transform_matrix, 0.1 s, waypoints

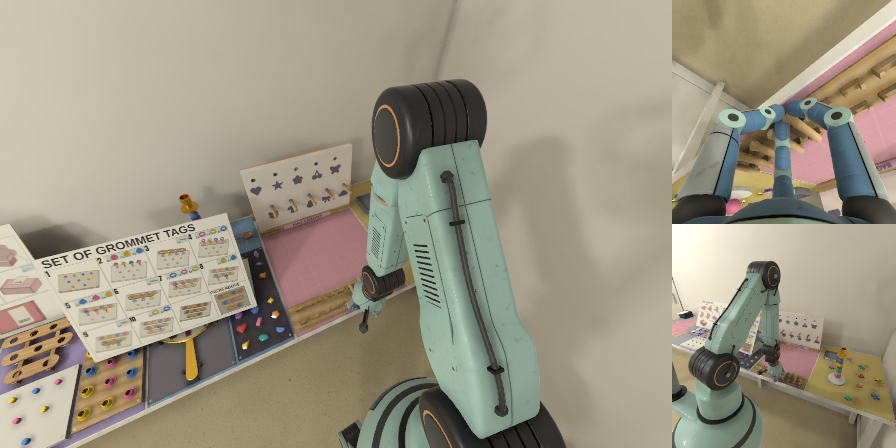R 324 -46 825, 22 0 -98, 91 35 21, 8, tips 0 -8 144, 13 5 145, -13 5 145. Base. Head -25 47. Camera 42 176 1562, 62 -29 -73, -42 -91 0
matrix: -0.338 0.915 0.221 0.324 0.938 0.347 -0.002 -0.046 -0.078 0.207 -0.975 0.825; gripper: 0.008; thumb: 0.000 -0.008 0.144; index: 0.013 0.005 0.145; middle: -0.013 0.005 0.145
base: 0.000 0.000 0.000
head: -0.436 0.821

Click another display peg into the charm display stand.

matrix: -0.347 0.912 0.220 0.330 0.935 0.356 0.000 -0.046 -0.078 0.206 -0.976 0.845; gripper: 0.000; thumb: 0.000 -0.006 0.143; index: 0.004 0.003 0.140; middle: -0.003 0.002 0.140
head: -0.429 0.820
